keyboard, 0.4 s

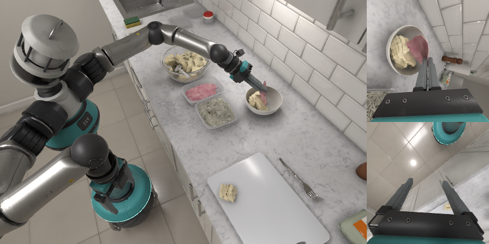R -213 619 245, 0 100 0, 35 0 94, 80. L 262 688 681, 76 58 -30, 55 -81 -20, 2. Camera 812, -6 79 62, 100 8 0

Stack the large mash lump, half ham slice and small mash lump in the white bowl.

L> d12 f14 s3 e10 l1 x2
